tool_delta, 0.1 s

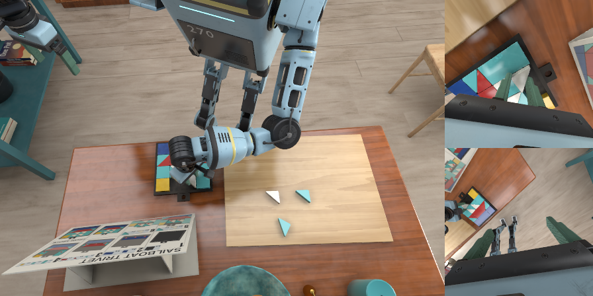R -451 510 516, 0 100 0, -91 0 41, 110. L -131 877 329, 0 100 0, -66 0 -76, 30. Camera 918, -2 89 45, 100 2 0

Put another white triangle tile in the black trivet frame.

R500500500 L501499504500500500495
